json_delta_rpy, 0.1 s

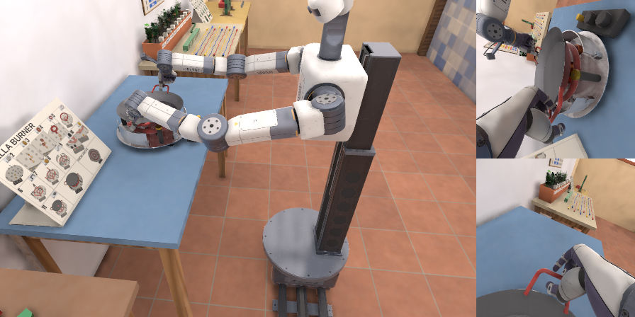R 777 -358 142, 31 -1 -95, -2 -100 0, 13, tips 16 28 124, 15 67 125, 6 44 74, -10 40 66, -22 39 60. L 786 13 141, 55 -1 -84, 2 100 0, 12, tips 15 -28 124, 15 -66 125, 7 -44 74, -10 -40 66, -22 -39 60. Base. Camera 257 1024 819, 8 -78 -63, -100 -9 -1

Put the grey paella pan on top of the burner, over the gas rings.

{"right": {"position": {"x": 0.0, "y": -0.1, "z": 5.5}}, "left": {"position": {"x": 0.0, "y": 0.1, "z": 5.5}}}
